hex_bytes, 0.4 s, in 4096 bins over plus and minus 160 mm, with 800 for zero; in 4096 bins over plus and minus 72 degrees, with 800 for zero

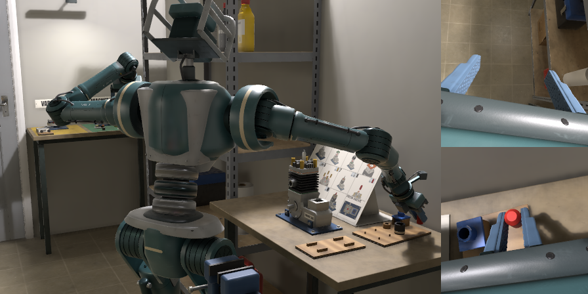R 671 552 1635, 58 75 32, 48 0 -88, 20. L -377 190 2025, -17 74 65, 97 0 25, 95. Base. Camera 612, 0 18 98, 100 1 0

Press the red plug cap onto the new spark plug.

9D76693F584D7F17ABED7800800800800800800230800800800
